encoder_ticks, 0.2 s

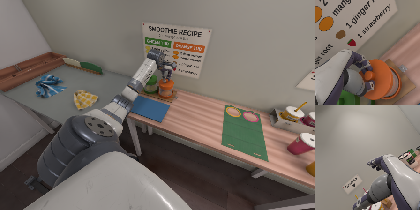R joints -10 26 44 131 -103 41 -134, 460 -388 355, 71 70 -2, 66 -66 36, 96, tips 15 -12 123, 21 106 124, 4 106 125, -13 107 122, -28 104 102. L joints 36 43 2 76 35 -80 2, 621 546 129, 0 0 -100, -97 -25 0, 22, tips 15 -28 124, 24 -65 125, 5 -64 125, -10 -43 56, -22 -42 51. Torso joints 664. Base. Head 48 45. Camera 105 61 597, 47 53 -71, 74 -67 0
1938,2349,2553,3542,878,2510,525,96,15,-12,123,21,106,124,4,106,125,-13,107,122,-28,104,102,2460,2542,2069,2909,2449,1143,2070,22,15,-28,124,24,-65,125,5,-64,125,-10,-43,56,-22,-42,51,664,0,0,2048,2596,2561

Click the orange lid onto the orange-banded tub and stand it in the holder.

1938,2349,2552,3541,878,2509,525,96,15,-12,123,21,106,124,4,106,125,-13,107,122,-28,104,102,2465,2544,2068,2911,2450,1137,2072,40,15,-19,124,24,-74,125,6,-75,125,-10,-42,59,-22,-41,54,664,0,0,2048,2595,2561
